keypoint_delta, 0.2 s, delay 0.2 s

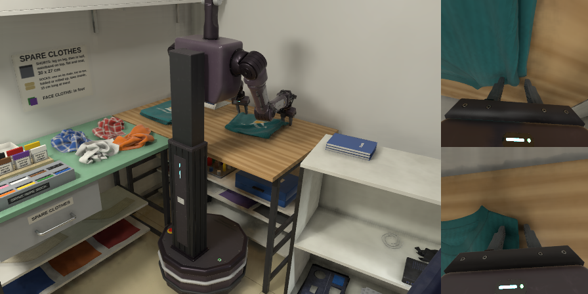R 430 843 2121, 19 93 33, 79 6 -61, 41. L 164 842 2288, 21 94 28, -90 6 44, 43. Base. Camera 1661, 1 43 90, 100 -2 0

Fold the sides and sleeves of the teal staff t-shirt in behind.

R498502501510501493485500513 L503504498521498489484500507 B500500500
